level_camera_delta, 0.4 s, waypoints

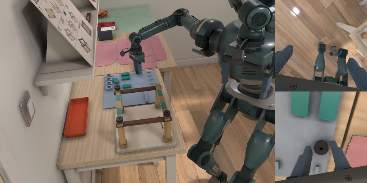R -64 812 1479, 0 100 0, -47 0 88, 38. L 267 442 667, 0 100 0, -65 0 76, 110. Base. Camera 840, -4 55 84, 100 8 0

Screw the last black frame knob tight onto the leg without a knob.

R500507500500500500500 L500500500 B500500500
